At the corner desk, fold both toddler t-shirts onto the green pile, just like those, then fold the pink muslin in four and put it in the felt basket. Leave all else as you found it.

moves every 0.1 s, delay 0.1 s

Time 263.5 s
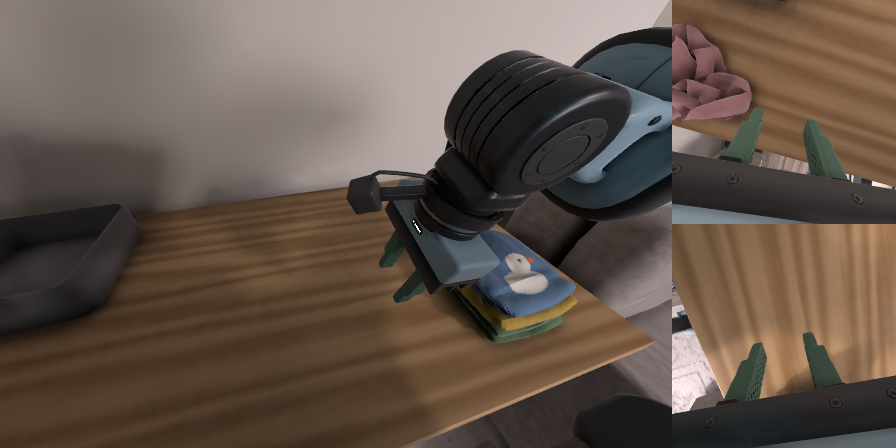C538 R516564300481597516475479594041e602522301 L402555267483597515594512533044e360528210 E484538

L476500492502485500500
L476500492502485500500
L476501491502485500500
L476501491502485500500
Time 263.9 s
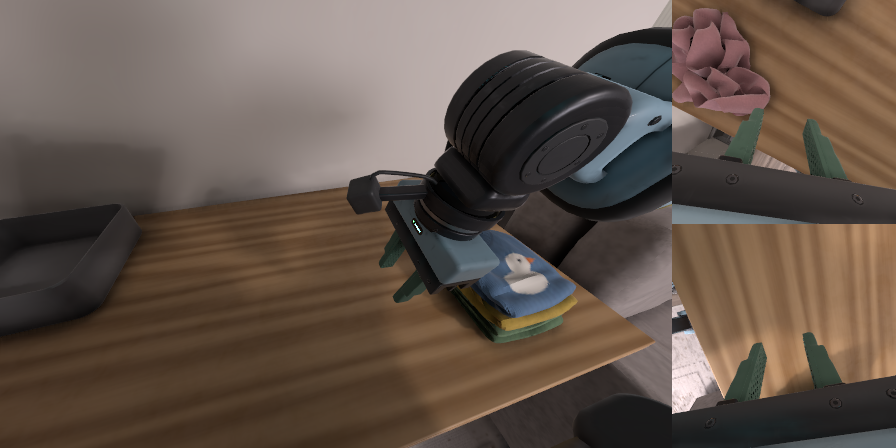C538 R516564300481597516475479594041e602522301 L392555264480597514583510554044e358531202 E484538

L477500492502485500500
L478500492502484500500
L478501491502484500500
L479501491503485500500
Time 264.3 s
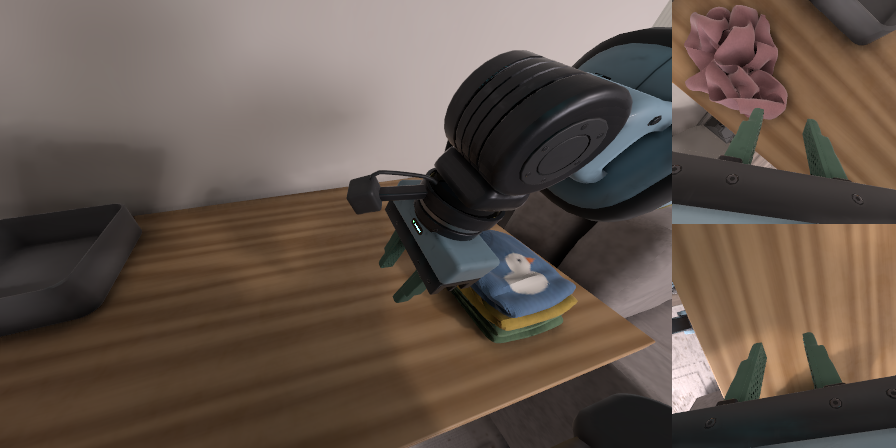C538 R516564300481597516475479594041e602522301 L382555260477597512568507573044e358534194 E484538

L479501491503485500500
L479501491502485500500
L480502492502485500500
L482502492502486500500
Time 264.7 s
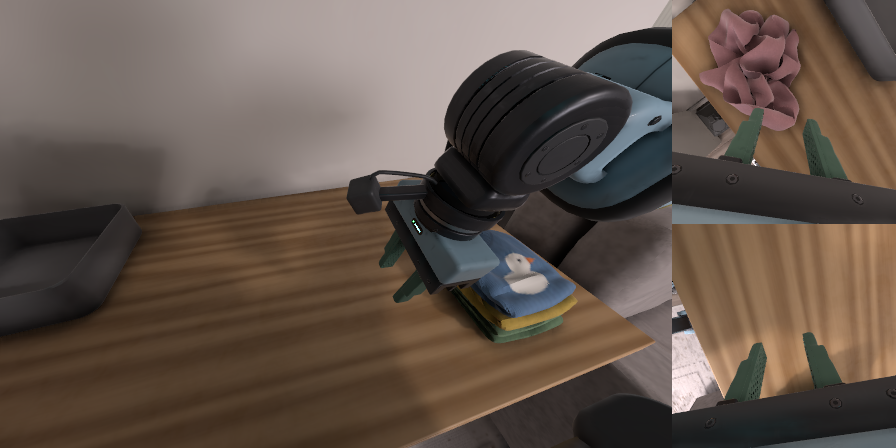C538 R516564300481597516475479594041e602522301 L372556256475596510550504587044e358537188 E484538

L489501495501491500500
hold
hold
hold
